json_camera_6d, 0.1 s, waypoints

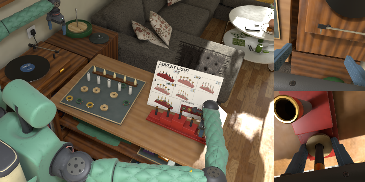R 387 243 1690, -6 73 68, 46 -59 67, 50. L -545 -417 1955, -6 73 68, -87 -37 32, 110. Camera 1361, 6 -73 -69
{"right": {"position": [0.387, 0.243, 1.690], "rotation": [-0.888, -0.351, 0.296, 0.455, -0.591, 0.666], "gripper": 0.050}, "left": {"position": [-0.545, -0.417, 1.955], "rotation": [-0.486, 0.576, -0.657, -0.872, -0.373, 0.317], "gripper": 0.110}}

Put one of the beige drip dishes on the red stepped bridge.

{"right": {"position": [0.387, 0.243, 1.689], "rotation": [-0.890, -0.349, 0.294, 0.453, -0.591, 0.668], "gripper": 0.063}, "left": {"position": [-0.544, -0.417, 1.955], "rotation": [-0.486, 0.577, -0.657, -0.872, -0.373, 0.317], "gripper": 0.110}}
